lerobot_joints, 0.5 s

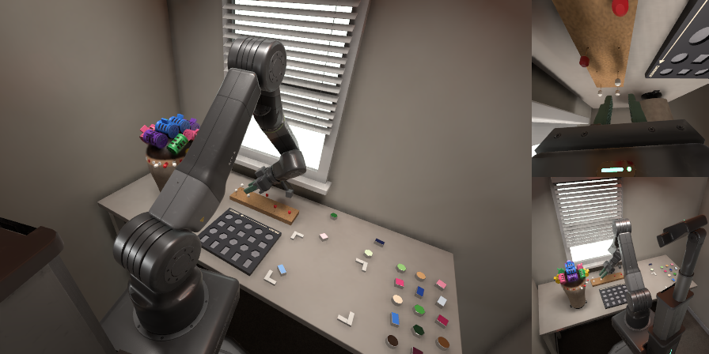R joints 17 53 82 52 65 48, 552 -26 86, 12 71 -69, -99 14 -3, 28. Torso joints 433. Base. Camera -204 -259 672, 81 18 -56, 26 -96 6
{"j1.pos": 17.0, "j2.pos": 53.4, "j3.pos": 81.9, "j4.pos": 52.2, "j5.pos": 64.5, "j6.pos": 48.4, "grip.pos": 25, "t1.pos": 432.8, "forward.pos": 0.0, "left.pos": 0.0, "turn_left.pos": 0.0}

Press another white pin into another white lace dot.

{"j1.pos": 17.3, "j2.pos": 54.9, "j3.pos": 81.0, "j4.pos": 53.4, "j5.pos": 64.6, "j6.pos": 49.4, "grip.pos": 25, "t1.pos": 432.8, "forward.pos": 0.2, "left.pos": 0.0, "turn_left.pos": 0.0}
